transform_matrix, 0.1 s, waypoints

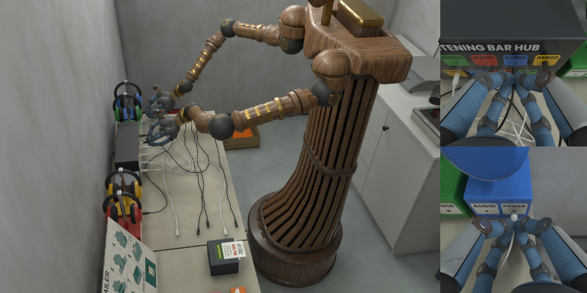R 845 -436 50, 81 1 -59, -41 -71 -57, 5, tips 0 -11 178, 10 1 177, 2 14 179, -13 -2 179. L 836 -91 113, 81 0 -59, 42 -70 57, 6, tips 0 11 178, 10 0 178, 1 -14 180, -14 2 179. Base. Camera 723 1539 1381, -12 -76 -63, -99 15 1
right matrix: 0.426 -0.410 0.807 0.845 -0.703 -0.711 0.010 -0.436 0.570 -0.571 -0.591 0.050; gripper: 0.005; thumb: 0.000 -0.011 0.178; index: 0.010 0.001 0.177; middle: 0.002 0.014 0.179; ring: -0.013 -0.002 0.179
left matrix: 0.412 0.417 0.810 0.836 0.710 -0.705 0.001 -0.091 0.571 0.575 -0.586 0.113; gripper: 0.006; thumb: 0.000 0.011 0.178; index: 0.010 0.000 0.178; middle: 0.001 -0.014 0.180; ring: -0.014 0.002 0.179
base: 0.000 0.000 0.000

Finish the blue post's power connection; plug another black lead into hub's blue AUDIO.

right matrix: 0.424 -0.410 0.808 0.847 -0.703 -0.711 0.009 -0.435 0.570 -0.572 -0.590 0.050; gripper: 0.000; thumb: 0.000 -0.007 0.176; index: 0.006 0.000 0.175; middle: 0.000 0.005 0.175; ring: -0.006 0.000 0.175
left matrix: 0.413 0.417 0.809 0.840 0.707 -0.707 0.003 -0.093 0.574 0.571 -0.587 0.108; gripper: 0.000; thumb: 0.000 0.008 0.177; index: 0.008 0.000 0.176; middle: 0.000 -0.006 0.176; ring: -0.009 0.000 0.176
base: 0.000 0.000 0.001
